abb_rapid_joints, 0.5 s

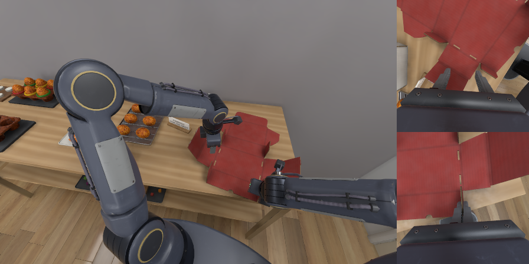R joints -10 27 20 137 -86 36 102, 364 -97 909, 40 0 -92, 1 -100 0, 2. L joints -6 24 15 108 -38 53 -22, 450 137 986, 17 3 -98, -89 -43 -17, 60. Torso joints 517. Base. Camera 45 30 1528, 61 25 -75, 38 -93 0
T_ROB_R: MoveAbsJ [-10.5,26.9,19.9,136.5,-85.6,36.4,102.4], vmax, fine, tool0;
T_ROB_R: g_MoveTo 2.4;
T_ROB_L: MoveAbsJ [-6.3,23.6,14.5,107.9,-37.7,53.0,-22.5], vmax, fine, tool0;
T_ROB_L: g_MoveTo 59.9;
Set_torso [516.6];
Set_base [0.0,0.0,0.0];

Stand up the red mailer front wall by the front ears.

T_ROB_R: MoveAbsJ [-0.1,28.6,28.6,123.4,-44.7,48.7,61.3], vmax, fine, tool0;
T_ROB_R: g_MoveTo 0.3;
T_ROB_L: MoveAbsJ [-6.4,23.4,16.5,110.0,-40.3,51.1,-30.2], vmax, fine, tool0;
Set_base [0.1,0.0,0.0];
